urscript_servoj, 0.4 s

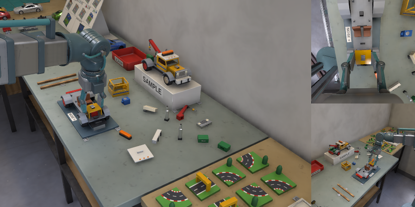R joints 56 79 53 49 15 -75 -76, 414 -442 74, 25 7 -97, 29 -96 0, 43. Torso joints 708. Base. Camera -474 -401 620, 82 -23 -53, -26 -96 1
servoj([0.9794, 1.3844, 0.053, 0.049, 0.2575, -1.3149, -1.3345])
rq_move(140)
set_torso([0.708])
set_base([0.000, 0.000, 0.0000])

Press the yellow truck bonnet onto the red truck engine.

servoj([0.9789, 1.3602, 0.055, 0.052, 0.2538, -1.2958, -1.3385])
rq_move(165)
set_base([0.000, 0.000, 0.0001])
